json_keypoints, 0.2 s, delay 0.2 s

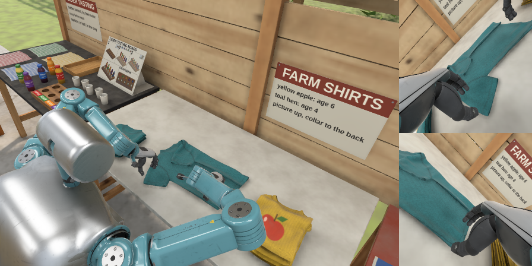R 572 -157 63, 8 1 -100, 99 7 8, 55, tips 15 12 124, 21 82 125, 4 82 125. L 477 127 64, -1 0 -100, -100 -1 1, 45, tips 15 -17 124, 21 -77 125, 4 -77 125. Base. Camera -31 -578 906, 61 51 -60, 67 -74 4
{"right": {"points": [563.0, -158.3, 183.1, 534.6, -159.8, 60.6, 609.6, -154.9, 66.3], "thumb": [15.3, 11.6, 124.2], "index": [20.9, 81.9, 125.2], "middle": [3.9, 82.0, 125.3]}, "left": {"points": [477.3, 126.5, 184.4, 444.2, 126.4, 64.6, 509.0, 126.8, 64.2], "thumb": [14.8, -16.8, 124.5], "index": [21.4, -76.6, 125.4], "middle": [3.7, -76.6, 125.5]}, "base": [0.0, 0.0, 0.000]}

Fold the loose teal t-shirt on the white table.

{"right": {"points": [562.8, -158.4, 183.4, 534.5, -159.9, 60.9, 609.5, -155.0, 66.7], "thumb": [15.6, 11.7, 124.2], "index": [20.9, 82.1, 125.2], "middle": [4.0, 82.2, 125.4]}, "left": {"points": [478.0, 125.1, 180.3, 444.8, 125.1, 60.5, 509.9, 125.4, 60.1], "thumb": [14.9, -16.6, 124.5], "index": [21.3, -76.1, 125.3], "middle": [3.7, -76.4, 125.4]}}
